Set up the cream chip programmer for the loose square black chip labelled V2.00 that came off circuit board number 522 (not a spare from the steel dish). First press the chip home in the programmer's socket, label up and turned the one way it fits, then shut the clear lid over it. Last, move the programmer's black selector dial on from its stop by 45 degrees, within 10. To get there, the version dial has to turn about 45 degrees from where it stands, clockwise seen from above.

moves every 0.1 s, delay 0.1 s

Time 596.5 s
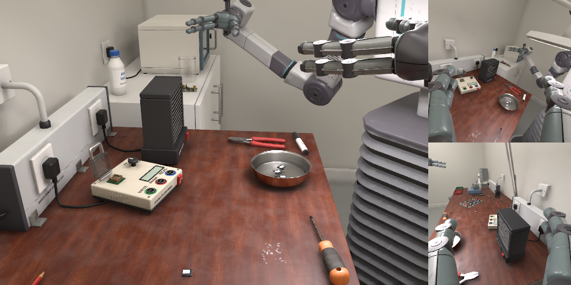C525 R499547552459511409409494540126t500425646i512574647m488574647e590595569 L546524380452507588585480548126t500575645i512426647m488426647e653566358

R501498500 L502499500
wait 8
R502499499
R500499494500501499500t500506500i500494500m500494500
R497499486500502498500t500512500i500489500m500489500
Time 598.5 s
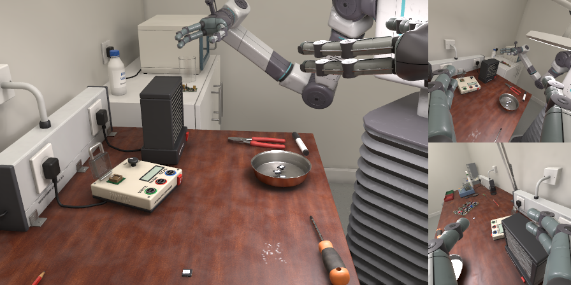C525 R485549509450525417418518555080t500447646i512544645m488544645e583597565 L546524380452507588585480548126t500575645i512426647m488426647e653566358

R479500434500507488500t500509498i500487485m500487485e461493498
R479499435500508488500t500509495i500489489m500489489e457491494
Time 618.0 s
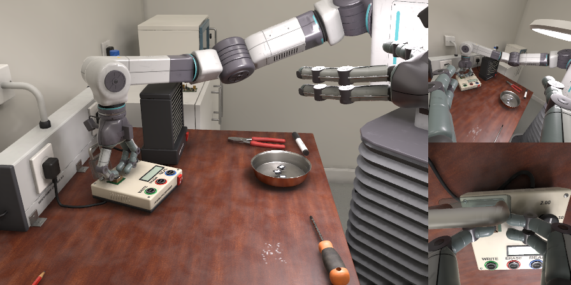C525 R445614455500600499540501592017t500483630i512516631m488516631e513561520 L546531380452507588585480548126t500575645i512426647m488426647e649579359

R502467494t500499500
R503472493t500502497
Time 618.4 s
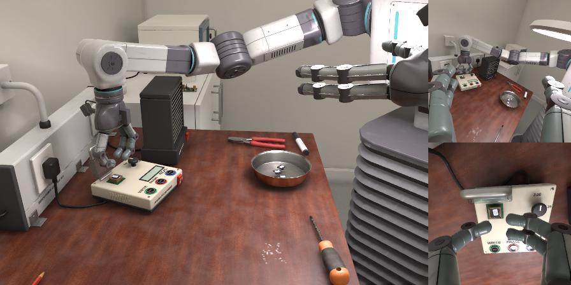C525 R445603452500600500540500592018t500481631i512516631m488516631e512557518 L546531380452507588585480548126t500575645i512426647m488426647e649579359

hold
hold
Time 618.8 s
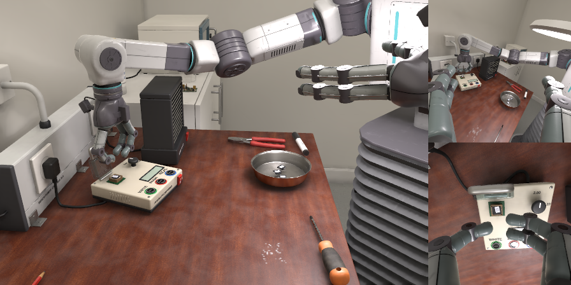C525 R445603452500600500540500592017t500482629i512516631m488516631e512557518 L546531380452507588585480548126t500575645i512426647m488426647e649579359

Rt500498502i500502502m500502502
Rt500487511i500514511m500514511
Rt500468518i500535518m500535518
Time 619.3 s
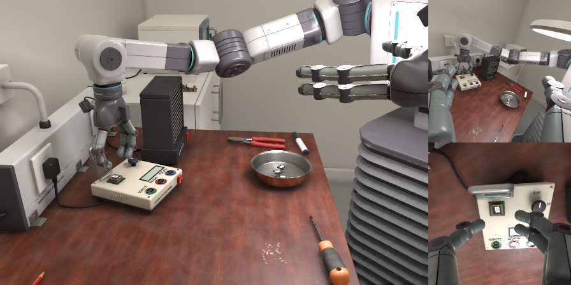C525 R445603452500600500540500592092t500445648i512554649m488554649e512557518 L546531380452507588585480548126t500575645i512426647m488426647e649579359

Rt500472499
Rt500487498i500514498m500514498
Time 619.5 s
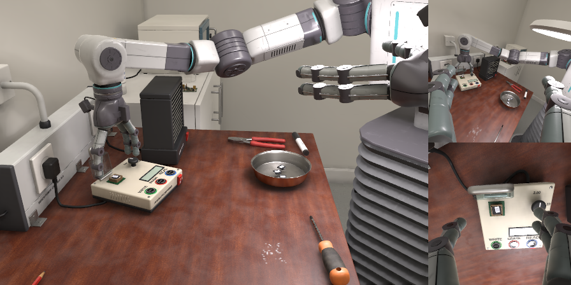C525 R445603452500600500540500592119t500430647i512567648m488567648e512557518 L546531380452507588585480548126t500575645i512426647m488426647e649579359

hold
Rt500498499
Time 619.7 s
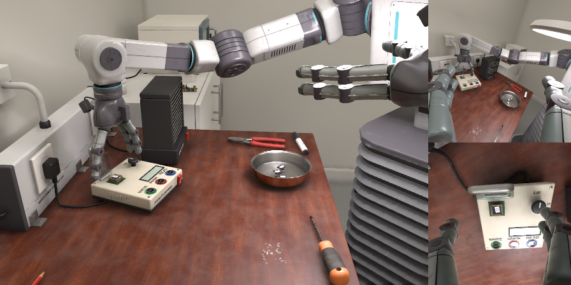C525 R445603452500600500540500592126t500426646i512572647m488572647e512557518 L546531380452507588585480548126t500575645i512426647m488426647e649579359

R499495499501500503500t500505499i500495499m500495499
R496488496504500508500t500511500i500489500m500489500
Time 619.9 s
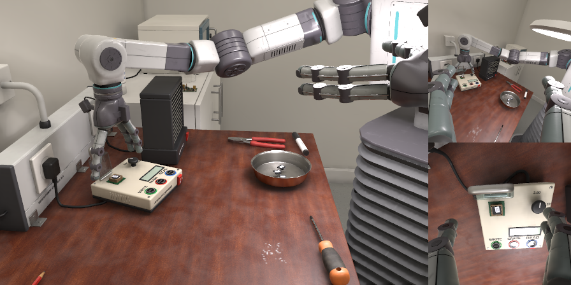C525 R444602452497600501540500592124t500428646i512569647m488569647e511557518 L546531380452507588585480548126t500575645i512426647m488426647e649579359

R491479492507500516500t500512500i500489500m500489500
R486470488510499524500t500510500i500490500m500489500
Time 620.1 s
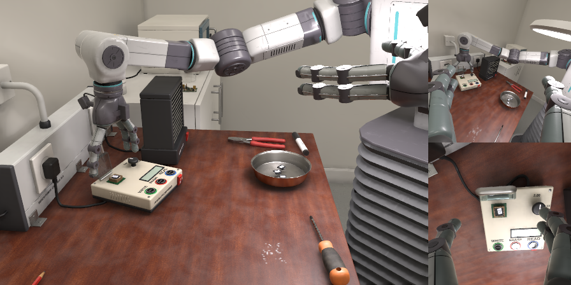C525 R442599450489599505540500592111t500435646i512563647m488563647e511555518 L546531380452507588585480548126t500575645i512426647m488426647e649579359

R481468490512499528500t500507499i500490499m500490499e494477495
R477474498513500528500t500505499i500490499m500490499e494474498
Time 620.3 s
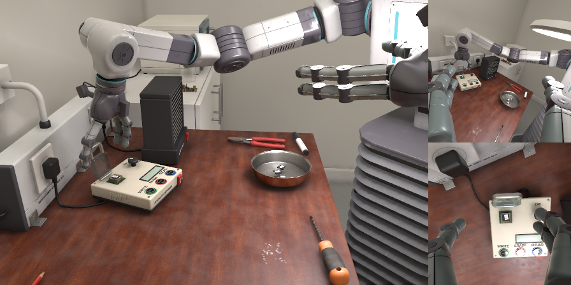C525 R436591448464592515539500592098t500441646i512556647m488555647e510551517 L546531380452507588585480548126t500575645i512426647m488426647e649579359

R473485508511500524500t500505500i500489500m500489500e496480500
R473497511508500518500t500507500i500488500m500488500
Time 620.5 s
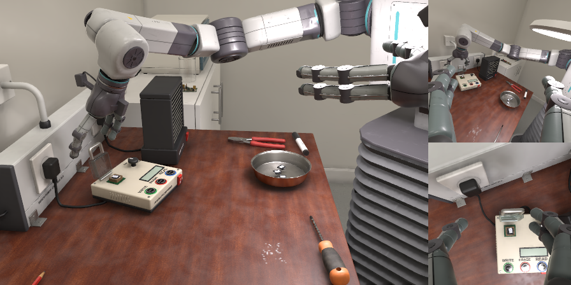C525 R431588449453586521539500592091t500443645i512551646m488551646e509546518 L546531380452507588585480548126t500575645i512426647m488426647e649579359

R482506510505500512500t500508500i500488500m500487500
R499511502t500509500i500488500m500488500
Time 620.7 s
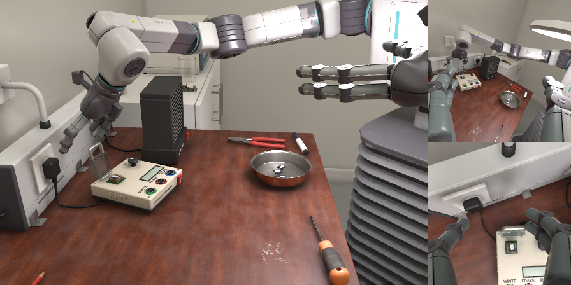C525 R426590451445580524539500592079t500447646i512544647m488543647e509546518 L546531380452507588585480548126t500575645i512426647m488426647e650579359

R517509493t500509500i500488500m500488500e501504499
R531504487500500501500t500508500i500488500m500488500e500498499
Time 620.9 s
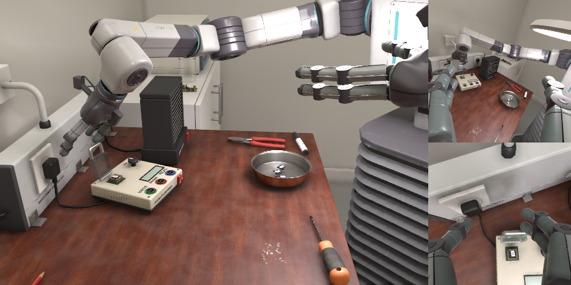C525 R429592450444579524539500592068t500453646i512537647m488537647e509547519 L546531380452507588585480548126t500575645i512426647m488426647e649579359

R539505484t500508500i500488500m500489500e500500498
R539509484t500509500i500495500m500495500
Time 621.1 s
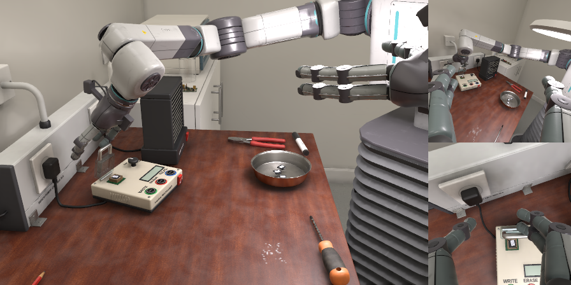C525 R436593447443578524539500592056t500457646i512530647m488530647e509547520 L546531380452507588585480548126t500575645i512426647m488426647e650579359

R536518485t500512500i500495500m500495500
R529524488t500512500
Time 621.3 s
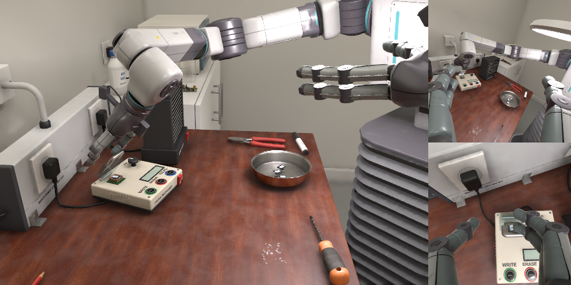C525 R444597444443578524539500592048t500463646i512528647m488528647e509549519 L546531380452507588585480548126t500575645i512426647m488426647e650579359

R522526491t500502500e502506492
R515523494t500510498i500490498m500490498e501502492
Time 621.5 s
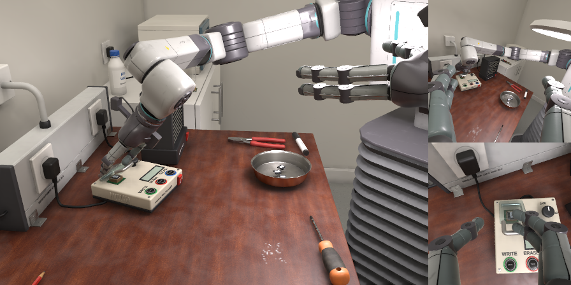C525 R449603442443579524539500592040t500469646i512526647m488526647e510550519 L546531380452507588585480548126t500575645i512426647m488426647e649579359

R508515497t500518494i500484495m500484495
R505510499t500521493i500484495m500484495
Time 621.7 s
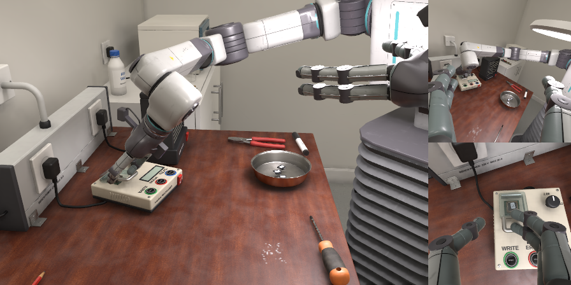C525 R451607441443578524539500592026t500476644i512519645m488519645e510551518 L546531380452507588585480548126t500575645i512426647m488426647e649579359

R502504500t500498502i500507502m500507502
Rm500514504
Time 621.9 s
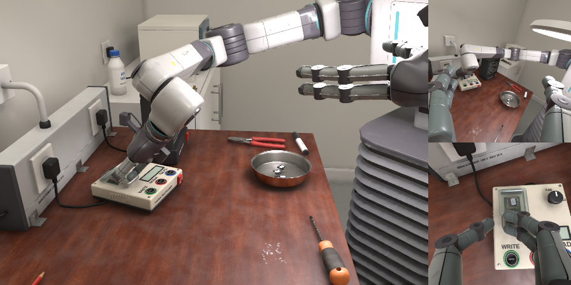C525 R451608441443579524539500592010t500485641i512513643m488512642e510551518 L546531380452507588585480548126t500575645i512426647m488426647e649579359

Rm500518505
Rm500517504
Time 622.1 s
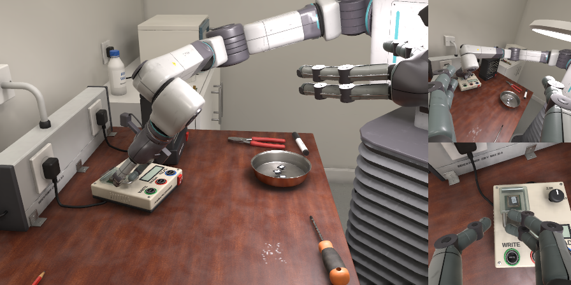C525 R451608440443579524539500592029t500475645i512524647m488518644e510551517 L546531380452507588585480548126t500575645i512426647m488426647e650579359

R499501503t500498500i500502500m500516504
R499497504500499499500m500515504
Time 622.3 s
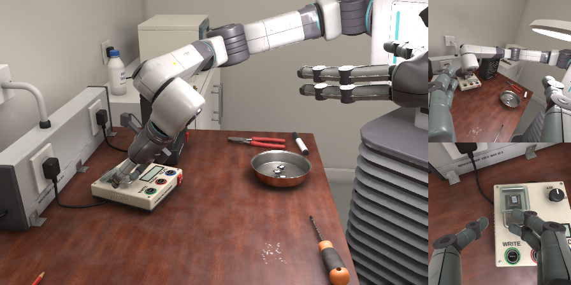C525 R451607440443579524539500592033t500474646i512525647m488523645e510551517 L546531380452507588585480548126t500575645i512426647m488426647e650579359

R499490505500497496500m500514504
R497485512499493491500
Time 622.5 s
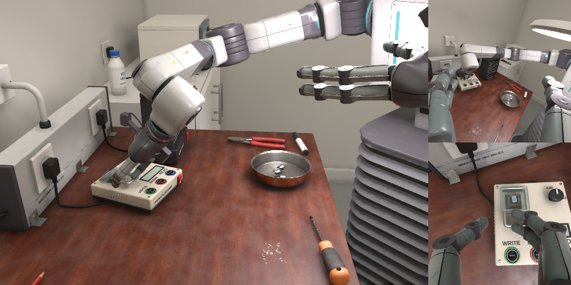C525 R451606441446581523537498593039t500473645i512525647m488534648e510550518 L546531380452507588585480548126t500575645i512426647m488426647e649579359

R497482521497487483500m500502500
R498486535496481475500m500493498
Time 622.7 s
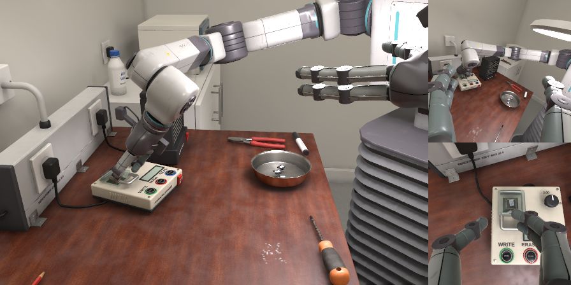C525 R451602446456588516526496596040t500473645i512526647m488534648e509549524 L546531380452507588586480548126t500575645i512426647m488426647e649579359

R498495546495477469500m500491498
R497504550495477469500m500492499
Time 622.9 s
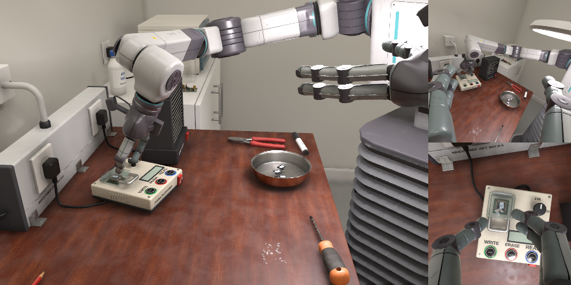C525 R451602453470595509513495599037t500473645i512526647m488530647e509548533 L546531380452507588585480548126t500575645i512426647m488426647e650579359

R497508546495479473500
R498509536496485480500
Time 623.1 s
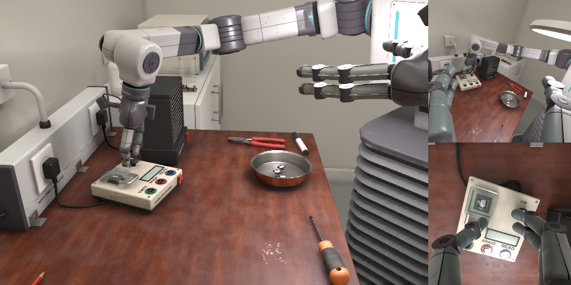C525 R450604463489599502496497600036t500473645i512526647m488526647e510548539 L546531380452507588585480548126t500575645i512426647m488426647e650579359

R500507523498491489500
R502505512500496495500
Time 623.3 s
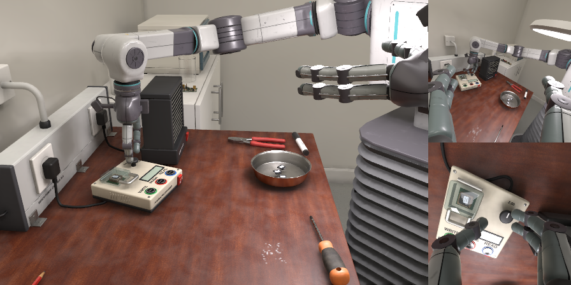C525 R450606468498600500489500599035t500473645i512526647m488525647e511549542 L546531380452507588585480548126t500575645i512426647m488426647e649579359

R502501505
hold
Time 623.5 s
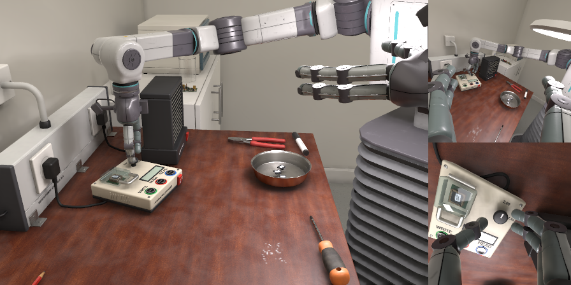C525 R450607469500600500488500599035t500473645i512526647m488525647e511549542 L546531380452507588585480548126t500575645i512426647m488426647e649579359

R501498500
hold
R501502500t500505500i500495500m500494500
R501509499
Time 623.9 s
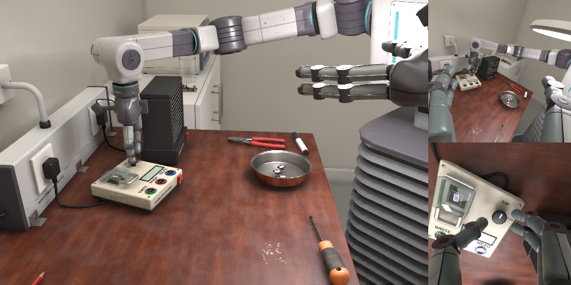C525 R450607469500600500488500599035t500473645i512526647m488525647e511549542 L546531380452507588585480548126t500575645i512426647m488426647e649579359

R501511499500499500500t500505500i500495500m500494500
R502507500t500505500i500495500m500494500
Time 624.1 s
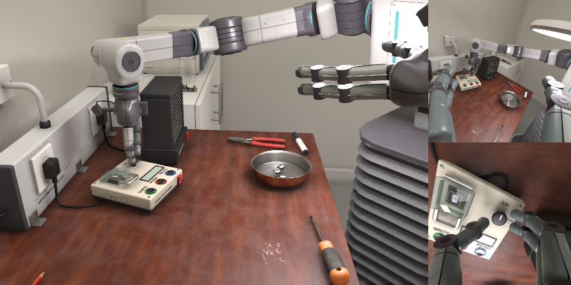C525 R450610469500600500488500599026t500478645i512521647m488520647e511550541 L546531380452507588585480548126t500575645i512426647m488426647e649579359

R502502500t500505500i500495500m500494500
Rt500505500i500495500m500494500
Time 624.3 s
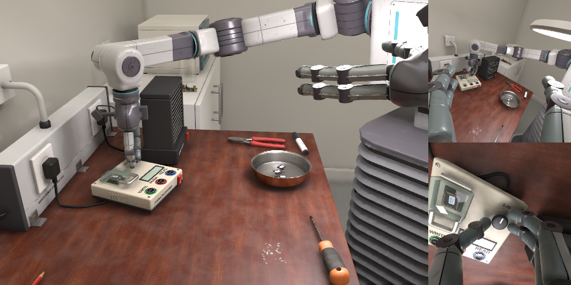C525 R450611469500600500487500599022t500480645i512519647m488518647e511550541 L546531380452507588585480548126t500575645i512426647m488426647e649579359

Rt500499500i500495500m500499499
Rt500501500i500499500m500497499
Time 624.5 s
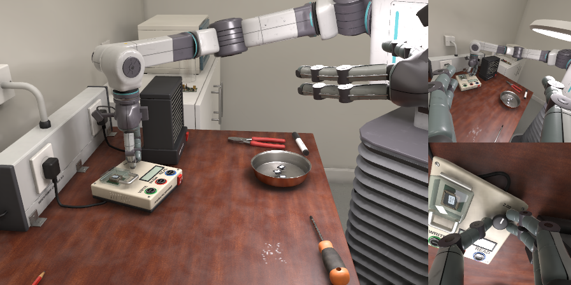C525 R450611469500600500487500599020t500480646i512517647m488517647e511550541 L546531380452507588585480548126t500575645i512426647m488426647e649579359

R501499500t500511496i500492497m500490496
R501500500t500522491i500486494m500483494
R501502500t500529485i500480491m500477490
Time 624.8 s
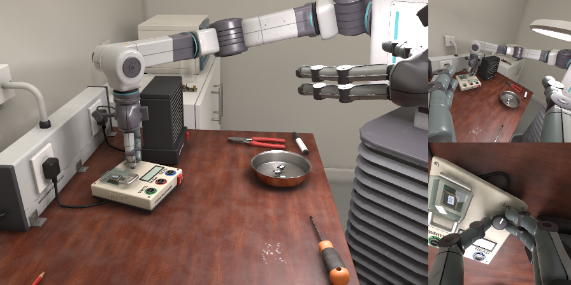C525 R450611469500600500487500599018t500481646i512516647m488516647e511550541 L546531380452507588585480548126t500575645i512426647m488426647e649579359

R501503500t500527486
R501504501500505500500
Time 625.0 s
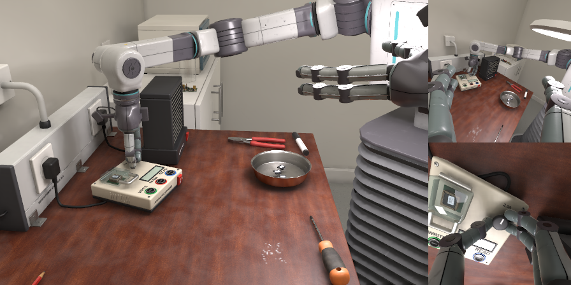C525 R450612469500600500487500599014t500484645i512515646m488514647e511551541 L546531380452507588585480548126t500575645i512426647m488426647e649579359

R501502501500513500500t500524488
R501502501500518500500
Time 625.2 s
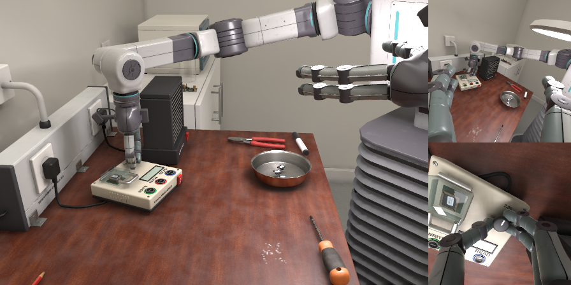C525 R450613469500600500492500600011t500485644i512513645m488512646e511551541 L546531380452507588585480548126t500575645i512426647m488426647e649579359

R501502501500521500500
R501502501500522500500
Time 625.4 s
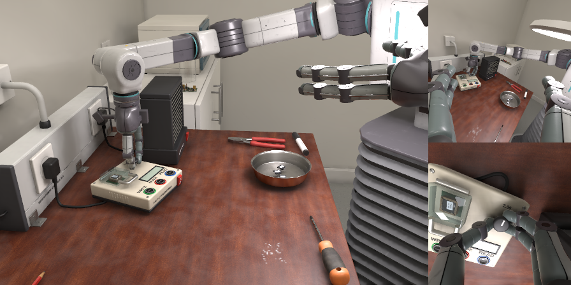C525 R450613469500600500505500600011t500485644i512513645m488512645e511551541 L546531380452507588585480548126t500575645i512426647m488426647e649579359

R501502502501522500500
R501502502501521500500
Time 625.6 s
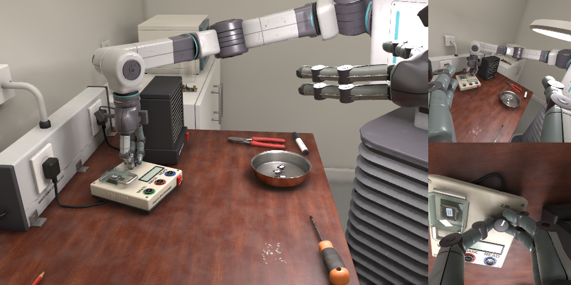C525 R450613469500600499520501598011t500485644i512513645m488512645e512551541 L546531380452507588585480548126t500575645i512426647m488426647e649579359

R501502502501521500500
R501502502500522500500
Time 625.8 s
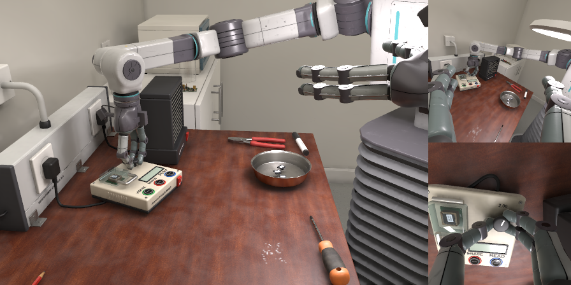C525 R450613469500600499534501594011t500485644i512513645m488512645e512551541 L546531380452507588585480548126t500575645i512426647m488426647e649579359

R500502502501522500500
R500502503501522500500
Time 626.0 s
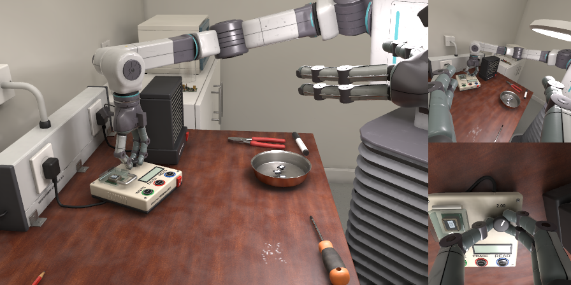C525 R450613468500600499547501588011t500485644i512513645m488512645e512552541 L546531380452507588585480548126t500575645i512426647m488426647e649579359

R500502503501522500500
R500502503500518500500
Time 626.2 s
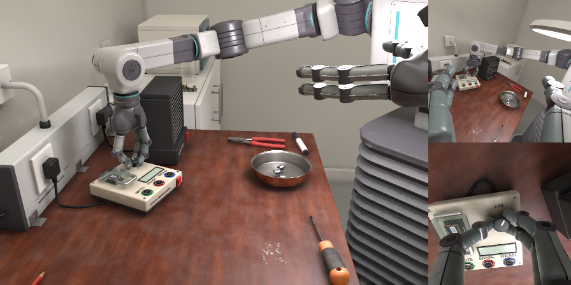C525 R450613468500600499559501580011t500485644i512513645m488512645e512552541 L546531380452507588585480548126t500575645i512426647m488426647e649579359

hold
hold
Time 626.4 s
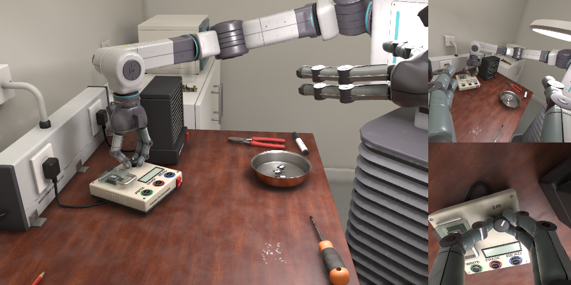C525 R450613468500600499568501573011t500485644i512513645m488512645e512552541 L546531380452507588585480548126t500575645i512426647m488426647e649579359

hold
Rt500513495i500491497m500490497
R501501503t500501500i500499500m500499500
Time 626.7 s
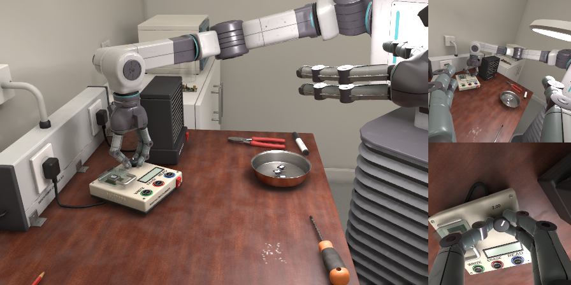C525 R450613468499600499568501573011t500485644i512513645m488512645e512552541 L546531380452507588585480548126t500575645i512426647m488426647e649579359

R501499503t500499500i500501500m500501500
R501497503501501499500t500499500i500502500m500502500
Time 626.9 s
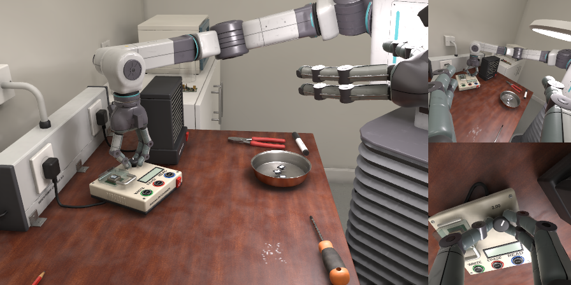C525 R450613468499600499568501573013t500483644i512514646m488512646e512552541 L546531380452507588585480548126t500575645i512426647m488426647e649579359

R500492503t500498500i500502500m500503500
R501485501501501501500t500498500i500503500m500503500
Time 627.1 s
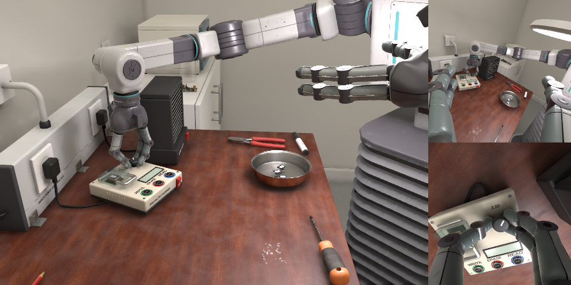C525 R450612469500600500569500573017t500481645i512515646m488515646e512552541 L546531380452507588585480548126t500575645i512426647m488426647e649579359

R503474497503501508500t500492500i500510500m500510500
R506466491506500516500t500491500i500510500m500510499
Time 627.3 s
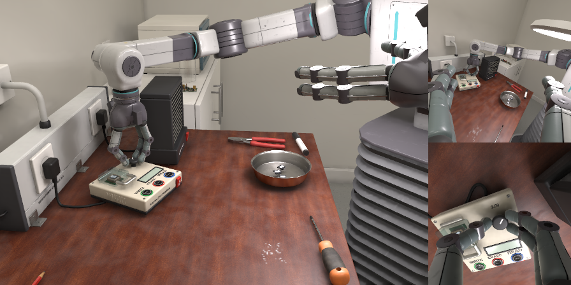C525 R450608469496600501569502572022t500479645i512518646m488518646e511550542 L546531380452507588585480548126t500575645i512426647m488426647e649579359

R508465485510500524500t500494501i500508501m500508501
R508467481512500529500
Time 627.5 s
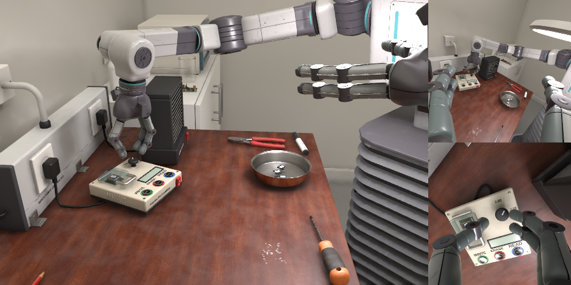C525 R451601466480598507568509573035t500473645i512524646m488525646e511547543 L546531380452507588585481548126t500575645i512426647m488426647e649579359

R507474482510500526500
R506482488507500519500
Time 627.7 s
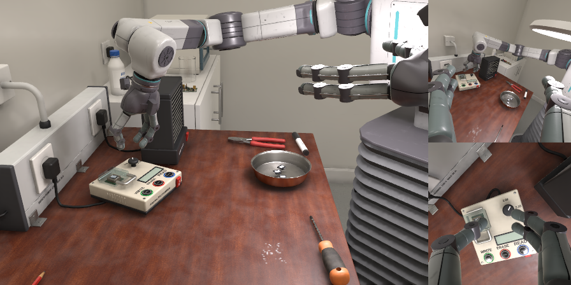C525 R452595462461591514566517574036t500473646i512526647m488526647e510545542 L546531380452507588585480548126t500575645i512426647m488426647e649579359

R503490495504500510500
hold
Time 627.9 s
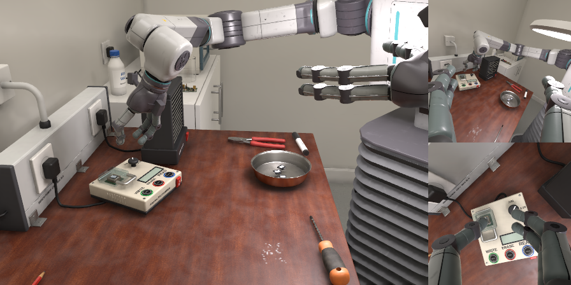C525 R452593461453587517564520574036t500473646i512526647m488526647e510545541 L546531380452507588585480548126t500575645i512426647m488426647e649579359

hold
hold
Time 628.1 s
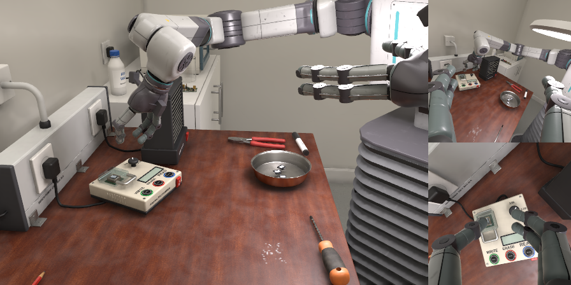C525 R452593461453586518564520574036t500473646i512526647m488526647e510545541 L546531380452507588585480548126t500575645i512426647m488426647e649579359

hold
hold
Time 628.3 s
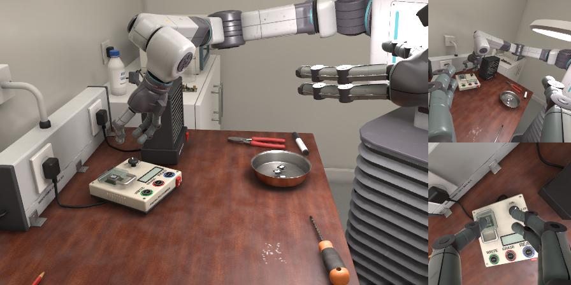C525 R452593461453587518564520574036t500473646i512526647m488526647e510545540 L546531380452507588585480548126t500575645i512426647m488426647e649579359

hold
hold
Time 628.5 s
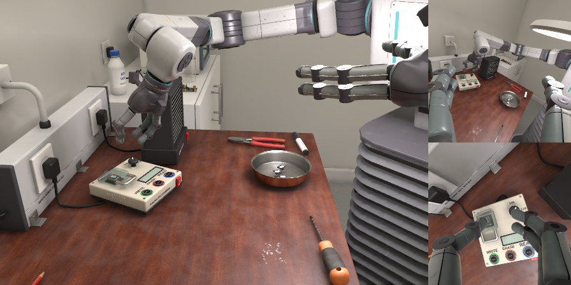C525 R452593461453587518564520574036t500473646i512526647m488526647e510545540 L546531380452507588585480548126t500575645i512426647m488426647e649579359

R501499501
hold
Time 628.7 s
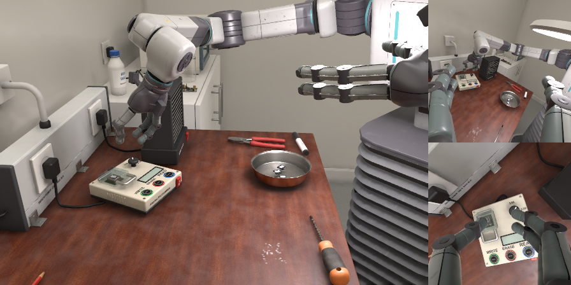C525 R452593461453587518564520574036t500473646i512526647m488526647e510545541 L546531380452507588585480548126t500575645i512426647m488426647e649579359

hold
hold
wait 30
done
